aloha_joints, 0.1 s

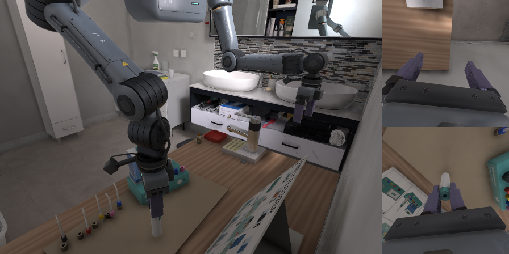R joints 57 48 -95 68 -54 -10 38, 466 -400 923, 1 -1 -100, -94 33 -1, 23. L joints 15 1 1 84 5 -99 -6, 518 266 1013, 0 0 -100, 0 100 0, 94. Torso joints 672. Base. Camera 823 -595 1320, -69 60 -41, 65 76 0
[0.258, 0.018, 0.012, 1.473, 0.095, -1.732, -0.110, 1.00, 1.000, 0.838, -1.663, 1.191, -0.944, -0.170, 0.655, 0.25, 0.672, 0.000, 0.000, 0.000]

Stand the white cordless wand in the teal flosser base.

[0.257, 0.019, 0.012, 1.474, 0.095, -1.733, -0.111, 1.00, 1.020, 0.912, -1.670, 1.391, -0.975, -0.234, 0.632, 0.19, 0.672, 0.000, 0.000, 0.000]
